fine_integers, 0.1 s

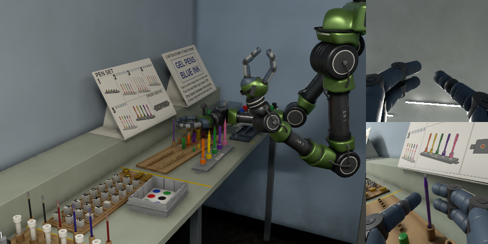R 720 97 967, 72 69 0, 69 -72 0, 14, tips 0 -16 145, 12 15 146, -12 15 147. L 277 387 1348, -22 2 98, 95 23 21, 16, tips 0 17 145, 12 -16 146, -12 -16 147. Base. Camera -95 1711 1545, 42 -85 -30, -90 -44 0
71979,9737,96720,-17722,-7164,-17765,1378,0,-1605,14549,1152,1477,14636,-1152,1490,14659,27676,38695,134785,1322,-2015,-13359,1595,0,1721,14500,1151,-1583,14638,-1152,-1586,14661,0,0,0

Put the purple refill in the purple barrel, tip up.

73300,11092,96726,-17719,-7168,-17764,1362,0,-1610,14545,1152,1484,14632,-1152,1487,14694,27697,38707,134778,1318,-2018,-13359,1598,0,1739,14506,1151,-1609,14647,-1151,-1612,14670,5,4,1
